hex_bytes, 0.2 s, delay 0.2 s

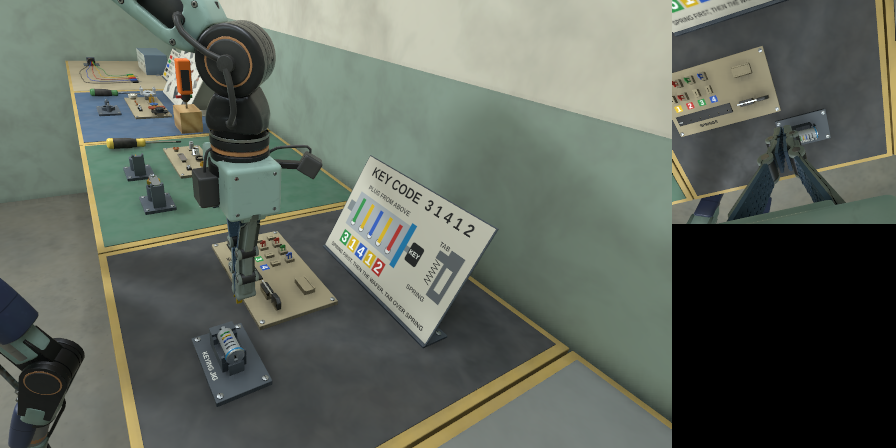R -93 340 428, 0 100 0, 52 1 -85, 1. Camera 437, 4 49 87, 100 -9 0

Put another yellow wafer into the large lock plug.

79B88C850800800800FFF
